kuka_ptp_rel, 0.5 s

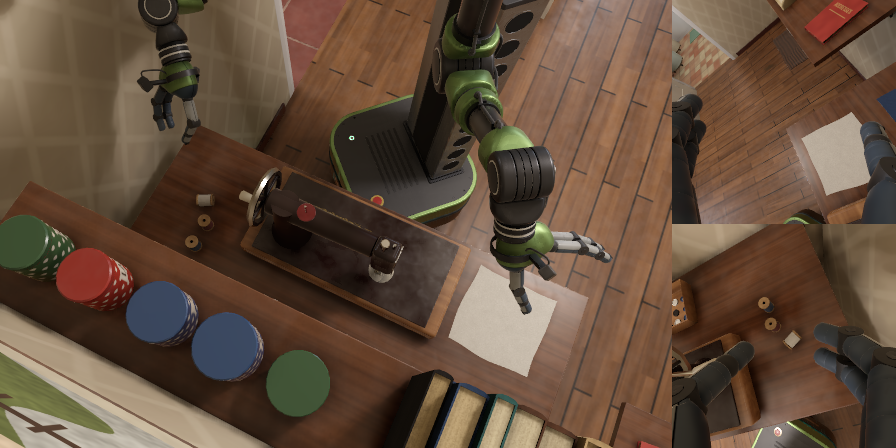R joints -17 25 64 61 -76 58, 649 93 268, 40 45 -80, 50 -84 -22, 49, tips 0 -34 146, 12 33 147, -12 33 146. L joints 75 -4 130 -4 -90 94, 97 666 419, -56 56 -61, 81 25 -52, 126, tips 0 75 145, 12 -74 147, -12 -74 147. Torso joints 815. Camera 500 719 1271, -10 -30 -95, -94 33 -1

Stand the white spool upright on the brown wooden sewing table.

R: PTP_REL {A1 -2.66, A2 7.45, A3 -9.61, A4 -3.23, A5 5.03, A6 19.30}
R: GRIP(49.7)
